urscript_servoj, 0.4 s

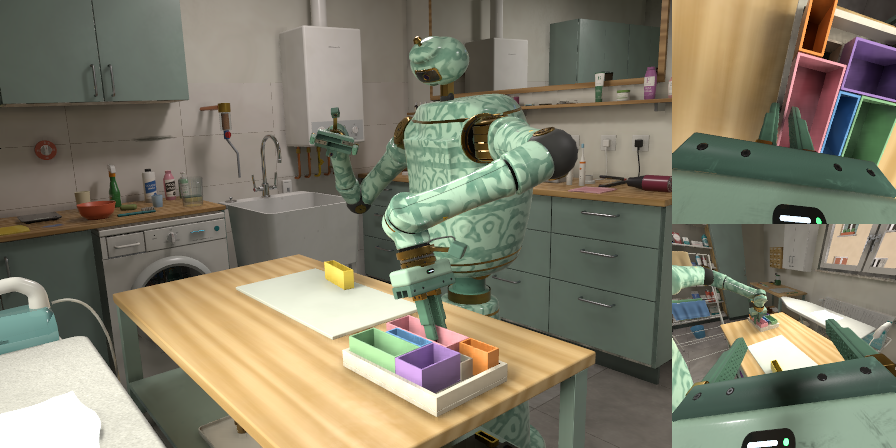R joints 31 34 -5 142 -111 71 -46, 374 -85 350, 30 95 -7, 92 -27 30, 110. L joints 91 80 -104 94 -138 98 99, 389 567 47, -12 30 -95, 94 35 0, 15. Torso joints 338. Base. Camera 795 1390 425, -27 -94 -19, -96 28 -5
servoj([0.5482, 0.5986, -0.0878, 2.4768, -1.9340, 1.2346, -0.8062]) # right
rq_move(0) # right
servoj([1.5817, 1.3962, -1.8097, 1.6401, -2.4095, 1.7154, 1.7232]) # left
rq_move(220) # left
set_torso([0.338])
set_base([0.000, 0.000, 0.0000])

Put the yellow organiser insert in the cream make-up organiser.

servoj([0.5475, 0.5988, -0.0870, 2.4770, -1.9334, 1.2345, -0.8068]) # right
servoj([1.6613, 1.4317, -1.7745, 1.6922, -2.4635, 1.8615, 1.6197]) # left
set_base([0.000, 0.000, 0.0002])
